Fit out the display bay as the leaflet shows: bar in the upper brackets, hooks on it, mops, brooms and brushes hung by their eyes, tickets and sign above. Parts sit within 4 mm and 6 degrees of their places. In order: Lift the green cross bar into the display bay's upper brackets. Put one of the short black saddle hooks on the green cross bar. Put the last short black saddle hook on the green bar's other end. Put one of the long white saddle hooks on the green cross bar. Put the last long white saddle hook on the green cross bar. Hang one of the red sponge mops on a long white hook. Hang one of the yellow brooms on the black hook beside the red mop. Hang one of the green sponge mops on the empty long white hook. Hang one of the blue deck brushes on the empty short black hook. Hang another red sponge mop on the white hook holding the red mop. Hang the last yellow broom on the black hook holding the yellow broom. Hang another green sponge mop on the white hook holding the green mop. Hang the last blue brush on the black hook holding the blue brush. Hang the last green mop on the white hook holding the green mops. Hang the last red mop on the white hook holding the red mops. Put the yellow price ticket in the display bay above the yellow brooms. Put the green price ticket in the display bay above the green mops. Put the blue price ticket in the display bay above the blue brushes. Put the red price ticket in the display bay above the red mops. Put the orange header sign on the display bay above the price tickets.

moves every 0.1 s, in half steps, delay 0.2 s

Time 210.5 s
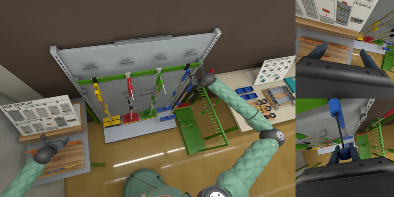C566 R612748399490590542598500522030e702706282 L374770290489586549598500522102e341697144

R489498539
R490500537
R495500526
R496502514
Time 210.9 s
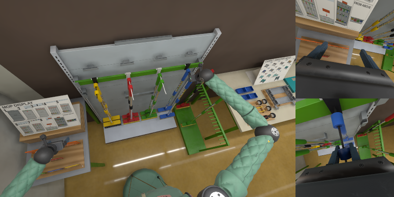C566 R610749408491590542598500522030e697708289 L374770290489586549598500522102e342697144

R501500503
R501500498e486500516
Re491498511
hold
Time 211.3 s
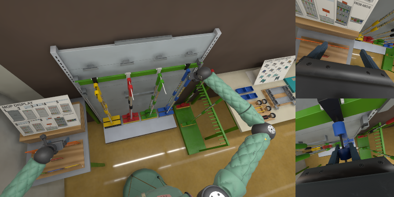C566 R610750411490590542598500522030e696709290 L374770290489586549598500522102e342697144

hold
hold
hold
hold
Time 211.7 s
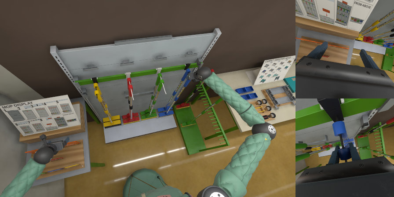C566 R609750411490590542598501522030e696708290 L374770289489586549598500522102e341697144

hold
hold
R501498498500500500530
hold
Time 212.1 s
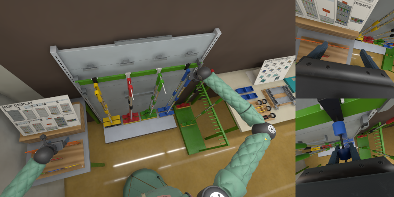C566 R610750411490590542598500522030e695708290 L374770289489586549598500522102e341697144

hold
hold
hold
hold
